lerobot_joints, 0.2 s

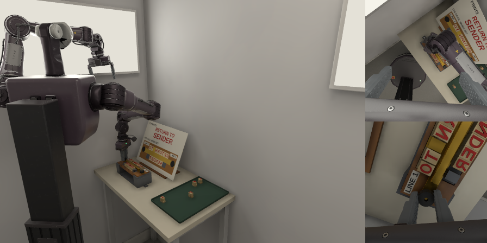R joints 65 26 -88 76 -75 -20 63, 489 -113 94, 0 0 -100, -97 26 0, 24. L joints 165 0 -131 88 -39 68 -165, 451 -43 613, 13 -9 -99, 9 -99 10, 110. Torso joints 870. Base. Camera -884 -577 738, 96 6 -28, 6 -100 -1
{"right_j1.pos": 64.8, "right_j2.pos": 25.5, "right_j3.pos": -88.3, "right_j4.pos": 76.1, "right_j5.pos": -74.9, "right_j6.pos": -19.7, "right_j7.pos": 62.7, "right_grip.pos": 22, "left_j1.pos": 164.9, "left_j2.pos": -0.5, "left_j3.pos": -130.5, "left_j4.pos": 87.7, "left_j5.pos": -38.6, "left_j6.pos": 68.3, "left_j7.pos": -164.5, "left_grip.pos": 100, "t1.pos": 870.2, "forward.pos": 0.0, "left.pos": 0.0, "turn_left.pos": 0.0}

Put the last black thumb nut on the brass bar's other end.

{"right_j1.pos": 64.7, "right_j2.pos": 25.3, "right_j3.pos": -88.3, "right_j4.pos": 76.0, "right_j5.pos": -74.9, "right_j6.pos": -19.9, "right_j7.pos": 91.9, "right_grip.pos": 15, "left_j1.pos": 164.8, "left_j2.pos": -0.5, "left_j3.pos": -130.6, "left_j4.pos": 87.7, "left_j5.pos": -38.6, "left_j6.pos": 68.3, "left_j7.pos": -164.6, "left_grip.pos": 100, "t1.pos": 870.5, "forward.pos": 0.0, "left.pos": 0.0, "turn_left.pos": 0.0}
